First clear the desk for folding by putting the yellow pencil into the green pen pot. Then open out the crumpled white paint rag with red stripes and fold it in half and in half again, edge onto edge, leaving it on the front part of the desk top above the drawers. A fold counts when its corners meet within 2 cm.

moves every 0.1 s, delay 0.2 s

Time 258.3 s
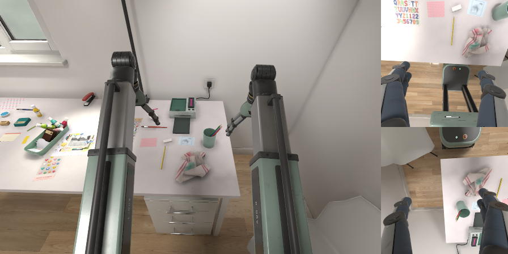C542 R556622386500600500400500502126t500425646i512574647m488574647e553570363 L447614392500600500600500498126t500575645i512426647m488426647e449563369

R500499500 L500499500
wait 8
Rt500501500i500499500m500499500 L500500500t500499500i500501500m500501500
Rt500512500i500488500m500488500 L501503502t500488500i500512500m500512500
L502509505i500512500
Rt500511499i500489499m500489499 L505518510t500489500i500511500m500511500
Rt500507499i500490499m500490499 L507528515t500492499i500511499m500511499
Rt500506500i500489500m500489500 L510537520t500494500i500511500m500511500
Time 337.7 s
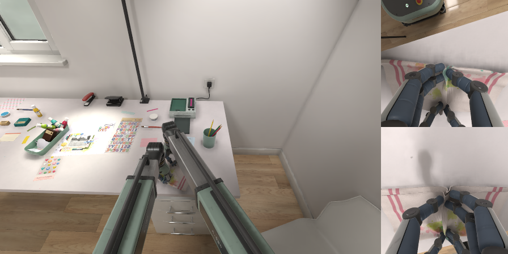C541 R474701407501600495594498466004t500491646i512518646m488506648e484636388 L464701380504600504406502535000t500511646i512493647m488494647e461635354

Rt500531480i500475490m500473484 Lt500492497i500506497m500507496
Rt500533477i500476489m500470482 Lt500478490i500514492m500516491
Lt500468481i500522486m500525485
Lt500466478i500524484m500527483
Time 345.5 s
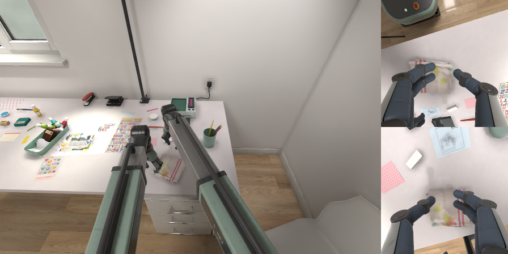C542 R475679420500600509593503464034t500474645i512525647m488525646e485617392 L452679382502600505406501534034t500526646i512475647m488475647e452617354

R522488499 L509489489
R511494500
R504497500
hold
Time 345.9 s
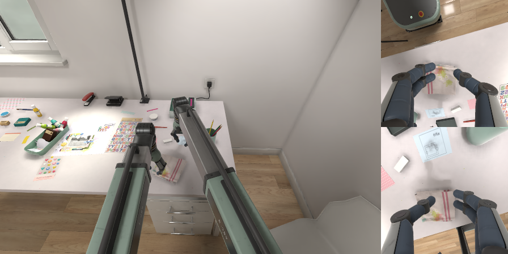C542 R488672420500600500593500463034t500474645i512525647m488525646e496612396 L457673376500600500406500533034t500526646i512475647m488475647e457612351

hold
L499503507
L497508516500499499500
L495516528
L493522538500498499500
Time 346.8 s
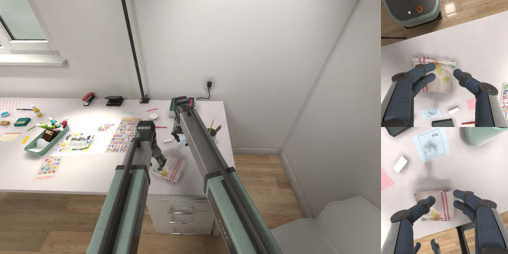C542 R489672420500600500593500463034t500474645i512525647m488525646e496611396 L456678385501600500405501532034t500526646i512475647m488475647e456617362

L496531535
L499531526501499500500
L501528515
L502523508
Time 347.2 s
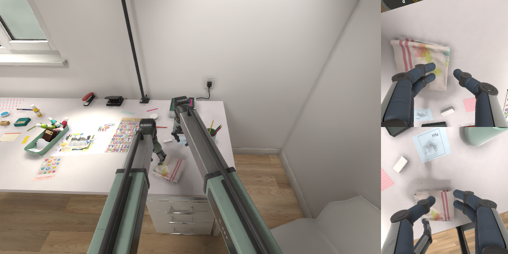C542 R489672420500600500593500463034t500474645i512525647m488525646e496611396 L453687399501600499404501529034t500526646i512475647m488475647e453625376

L502518503
L501513501
L499508500
L497504501
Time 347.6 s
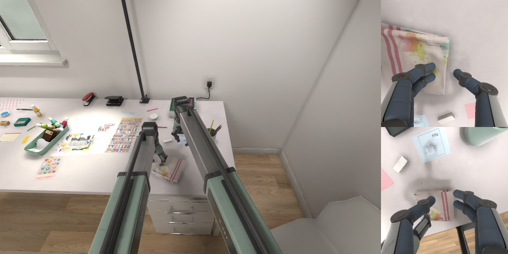C542 R489672420500600500593500463034t500474645i512525647m488525646e496611396 L453697405501600500404501528034t500526646i512475647m488475647e454632380

L495501501500501500500
L494499502
L494499502500502500500
L494499502
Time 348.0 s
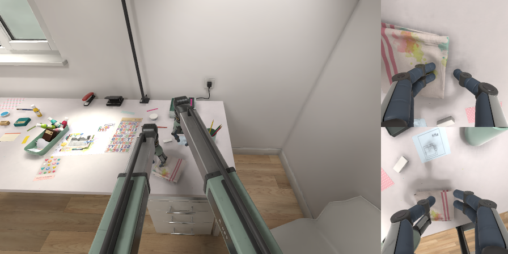C542 R489672420500600500593500463034t500474645i512525647m488525646e496611396 L452699405501600500404501528034t500526646i512475647m488475647e453634380

L495499501
L496499501500501500500
hold
hold
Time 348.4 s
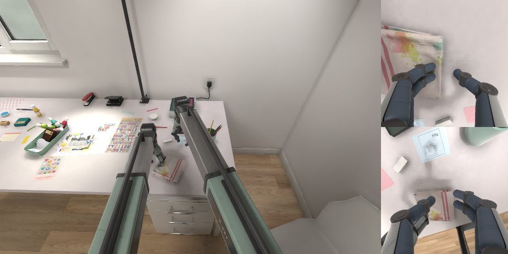C542 R489672420500600500593500463034t500474645i512525647m488525646e496611396 L451699406501600500405501530034t500526646i512475647m488475647e451634381

hold
L501497499
L503495498500501500500
L508494497
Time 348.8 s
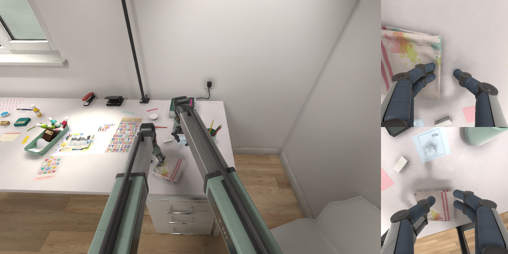C542 R489672420500600500593500463034t500474645i512525647m488525646e496611396 L450699406501600500405501531034t500526646i512475647m488475647e451634381

L511494496500502500500
L513498496
L512501496
L509504497
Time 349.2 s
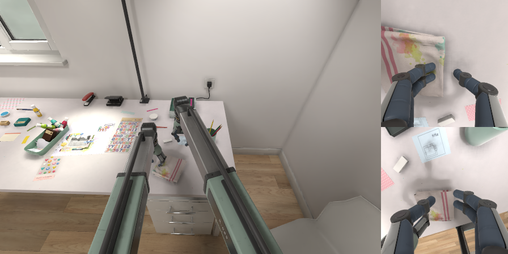C542 R489672420500600500593500463034t500474645i512525647m488525646e496611396 L452698405501600500405501532034t500526646i512475647m488475647e452633381

L505505498
hold
hold
hold
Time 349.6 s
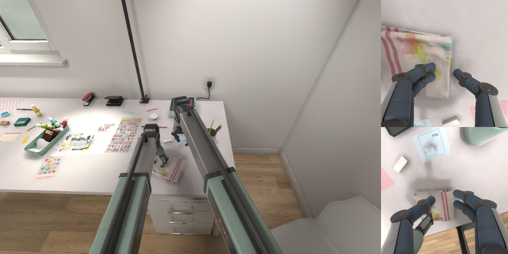C542 R489672420500600500593500463034t500474645i512525647m488525646e496611396 L454699404501600500405501533034t500526646i512475647m488475647e455634380

L500499500
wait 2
Lt500495500i500505500m500505500
hold
Lt500495500i500505500m500505500
Lt500495500i500505500m500505500
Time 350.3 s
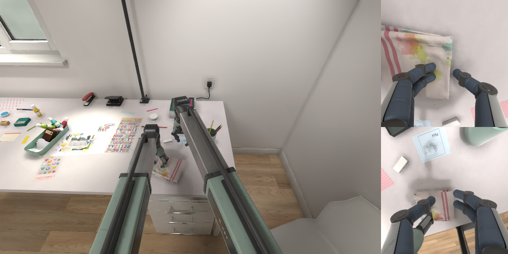C542 R489672420500600500593500463034t500474645i512525647m488525646e496611396 L455700404501600500405501533030t500524646i512477647m488477647e455634380

Lt500495500i500505500m500505500
Lt500495500i500505500m500505500
Lt500495500i500505500m500505500
Lt500495500i500505500m500505500
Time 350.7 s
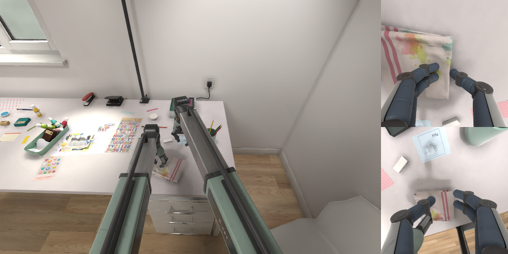C542 R489672420500600500593500463034t500474645i512525647m488525646e496611396 L455700404501600500405501533018t500518646i512483647m488482647e455634380

Lt500495500i500505500m500505500
Lt500495500i500505500m500505500
Lt500495500i500505500m500505500
Lt500495500i500505500m500505500
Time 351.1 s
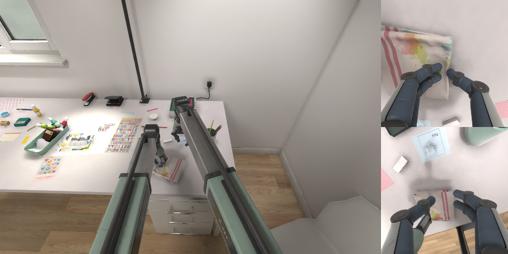C542 R489672420500600500593500463034t500474645i512525647m488525646e496611396 L455700404501600500405501533007t500512646i512488647m488488647e455634380

Lt500495500i500505500m500505500
Lt500495500i500505500m500505500
L500497500t500495500i500506500m500505500
L500494500t500494499i500507499m500506499
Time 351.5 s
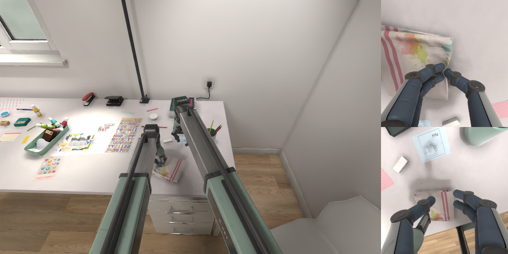C542 R489672420500600500593500463034t500474645i512525647m488525646e496611396 L455700404501600500405501533000t500507646i512493647m488493647e455634380

L500488500t500492496i500507497m500507497
L500483499t500478487i500518490m500518491
L500481499t500467478i500527484m500527485
L500482499t500464474i500530482m500529482
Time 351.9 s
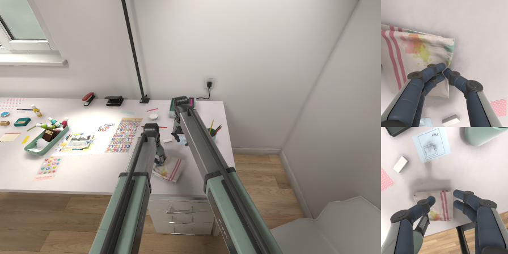C542 R489672420500600500593500463034t500474645i512525647m488525646e496611396 L455698404501600500405501533000t500507647i512494648m488494648e455633380

L500486500
hold
Li500529482
hold
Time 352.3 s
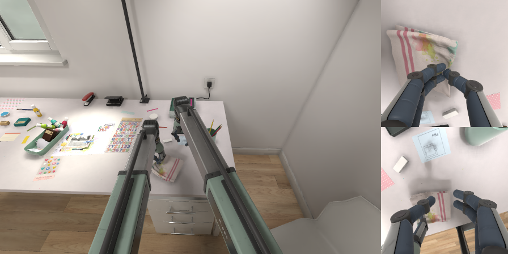C542 R489672420500600500593500463034t500474645i512525647m488525646e496611396 L455693404501600500405501533000t500505646i512495647m488495647e455629379

hold
L493501501497499492500
L484504503495498484500
L472508505491497474500
L467512506490496467500
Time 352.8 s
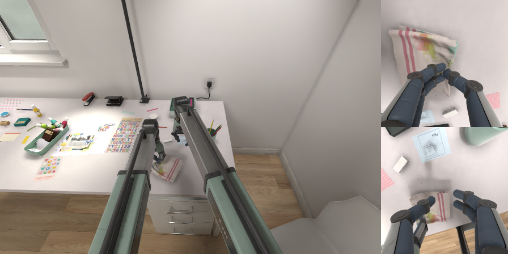C542 R489672420500600500593500463034t500474645i512525647m488525646e496611396 L454692404502600499405503532000t500505646i512495647m488495647e454628380

L468513506490497467500
L473512505492497472500
L483509503495498481500
hold
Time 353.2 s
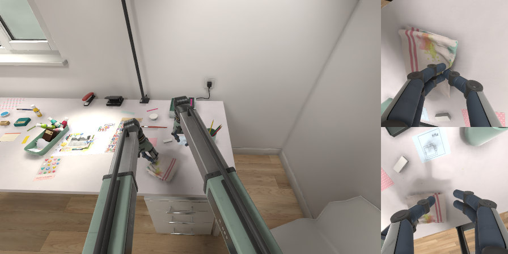C542 R489672420500600500593500463034t500474645i512525647m488525646e496611396 L447695405529595491409530528000t500505646i512495647m488495647e431634388

L497501500m500528483
hold
hold
hold
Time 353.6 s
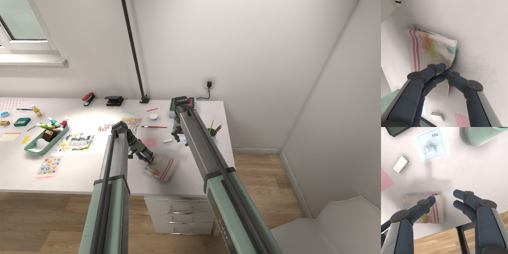C542 R489672420500600500593500463034t500474645i512525647m488525646e496611396 L442698406548587487417550524000t500505646i512495647m488495647e420640391

R500500497500495500500t500488500i500512500m500512500 L500499500500500501500t500469479i500525485m500524486
R499502493500489500500t500483500i500517500m500517500 L499499500500500503500t500488491i500508494m500507494
R497504487500479500500 L498498501501500504500t500512498i500488498m500487499
R495507481500470500500 L497498501502500505500t500521500i500480500m500480500
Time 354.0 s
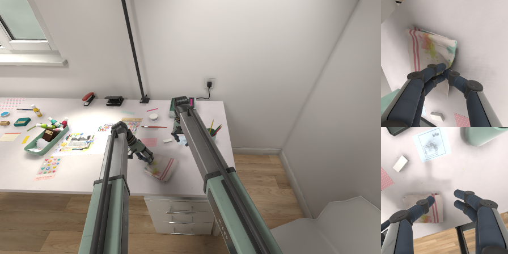C542 R489672420500600500594500466043t500469645i512529647m488529647e496611396 L442698406548587486417550524000t500505646i512495647m488495647e419640391

R494509476500462500500 L496498501502500506500t500524501i500478501m500478501
R493510473500456500500 L496497501502500507500t500515501i500485501m500486501
R492511472500454500500 L496495501503501510500t500505500i500495500m500495500
R492511471499454500500 L495492501504501514500
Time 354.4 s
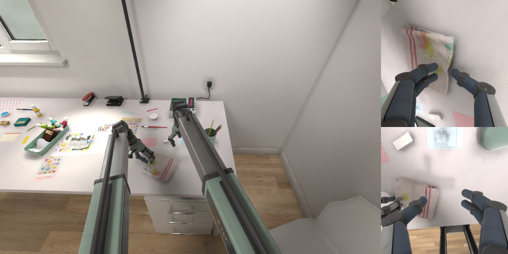C542 R487675414500600500600500498067t500457645i512541647m488541646e495613391 L441698407543589488414545524031t500525645i512477647m488477646e421639390

R492511471499454500500 L495489501505502518500t500499500i500501500
R492512472500455500500 L495485502506502521500
R493515473500458500500 L497480501507502522500
R493518475500462500500 L498474501507502521500
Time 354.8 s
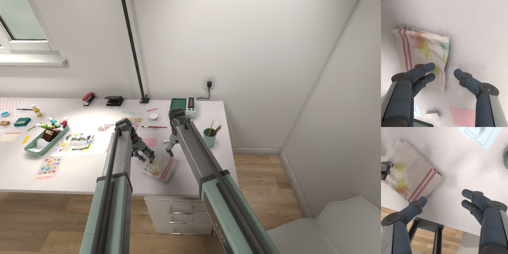C542 R484679405501600500588500547067t500457645i512541647m488541646e494616382 L439696407529595491409530527036t500527645i512474647m488474646e426635389

R494521478500468500500 L499474500506502518500
R495522482500475500500 L500477500505502514500
R496519486500482500500 L500484500503502509500
R498515490500488500500 L500491500
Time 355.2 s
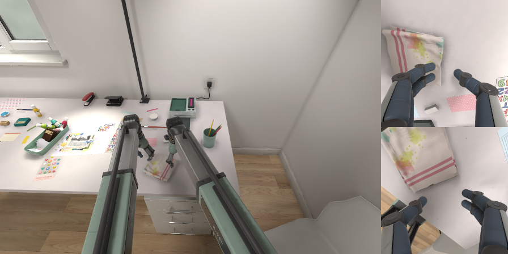C542 R482685397501600500562499578067t500457645i512541647m488541646e492621375 L437689408507600498405507530035t500527645i512475647m488474646e436626385

R499508494500493500500
hold
hold
hold
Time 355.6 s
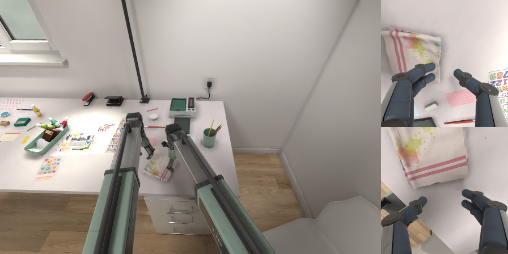C542 R481689394501600501551499586067t500457645i512541647m488541646e491626371 L437686408501600500405501532035t500527645i512475647m488474646e440623383

hold
R500504500
R499510501
R498518502
R498524503
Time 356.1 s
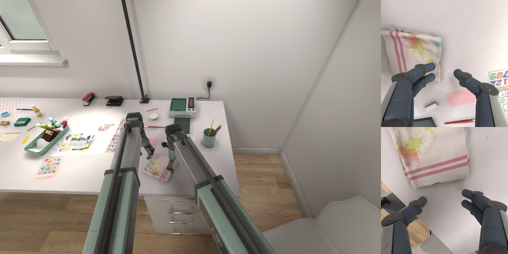C542 R481690394501600500550499586067t500457645i512541647m488541646e491626371 L437686408501600500405501532035t500527645i512475647m488474646e440623384

R498524503
R499521502
R499515501
R498510500
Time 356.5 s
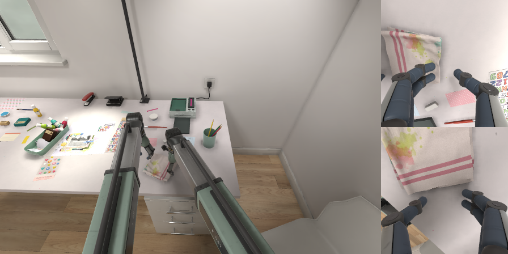C542 R481698395501600500550499586067t500457645i512541647m488541646e490632372 L437686408501600500405501532035t500527645i512475647m488474646e440623383

R496505500
R493502501
R490500501
R489499501
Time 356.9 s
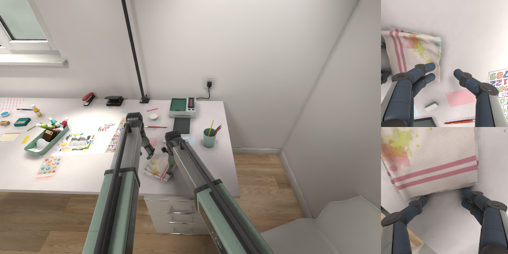C542 R480701395501600500550499586067t500457645i512541647m488541646e490635372 L437686408501600500405501532035t500527645i512475647m488474646e440623383

R489499501
R492499501
R495499500
hold
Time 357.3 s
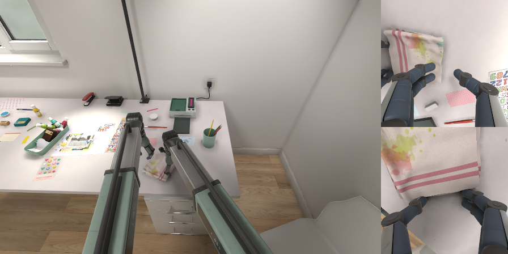C542 R476701395501600500551499586067t500457645i512542647m488541646e487636373 L437686408501600500405501532035t500527645i512475647m488474646e440623383

hold
hold
R502499499 L499498497t500506500i500494500m500494500
R505498498 L498496494t500516500i500483500m500484500
R509496497500502500500 L495493489i500484500
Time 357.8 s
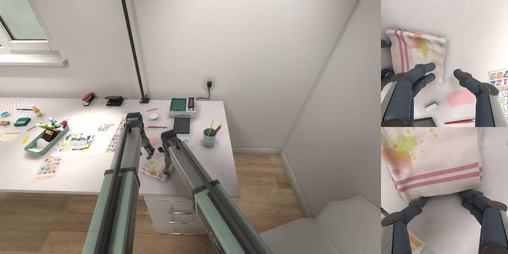C542 R475701395501600500551499586067t500457645i512542647m488541646e486636373 L437686408501600500405501532035t500527645i512475647m488474646e440623383

R514492495500504500500 L493490484t500511500
R520483493500512500500 L490486478m500495500
R525475492500521500500 L488484474
R530468495500533500500 L487482471500500501500
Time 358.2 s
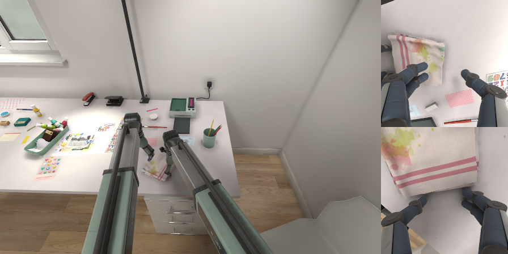C542 R478700395501600500552499585067t500457645i512542647m488541646e488635372 L436684405501600500405501532064t500541645i512460647m488460647e439622381

R532464499500544501500 L486482470
R534464504500552501500 L486482470
R534466508500556500500 L486482470
R533469510500556500500 L487483473
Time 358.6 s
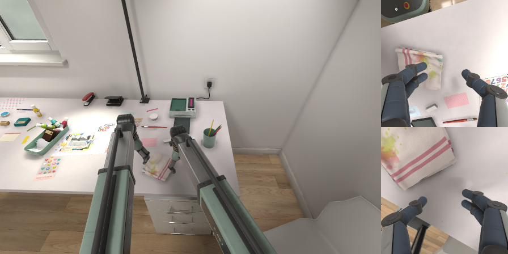C542 R486692393500600500575499566068t500457645i512542647m488541646e495628370 L432679397501600500405501532067t500543645i512458647m488459647e436617372

R531471511500554500500 L489485476
R525477509500545500500 L491489482
R519483507500533500500 L494492487
R511490504500520500500
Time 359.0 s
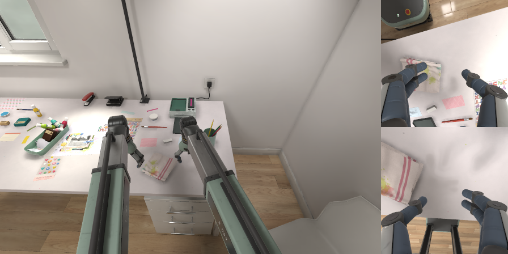C542 R497681396500600500599500511068t500457645i512542647m488541646e504619372 L427674388500600500405500532067t500543645i512458647m488459647e433613363

L499497496
hold
hold
hold
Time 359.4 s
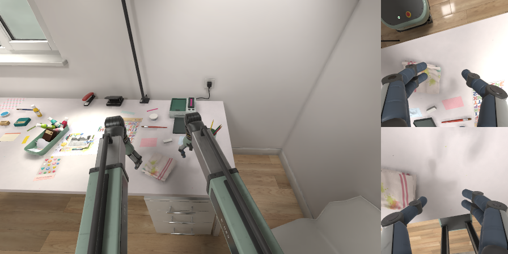C542 R501677398500600500598500481068t500457645i512542647m488541646e508616373 L426672385500600500405500532067t500543645i512458647m488459647e432612360

hold
hold
hold
hold
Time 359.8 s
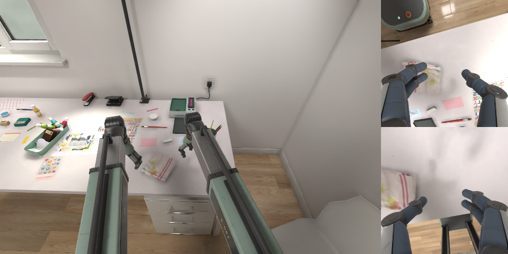C542 R501677398500600500598500481068t500457645i512542647m488541646e508615373 L426672384500600500405500532067t500543645i512458647m488459647e432612360

hold
hold
hold
hold
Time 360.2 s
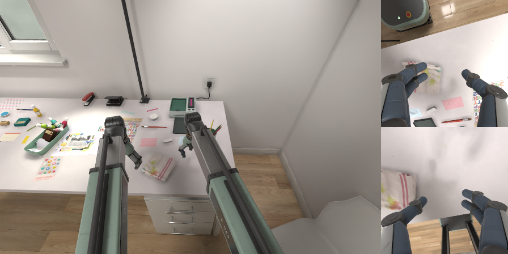C542 R501677398500600500598500481068t500457645i512542647m488541646e508615373 L426672384500600500405500532067t500543645i512458647m488459647e432612360

done
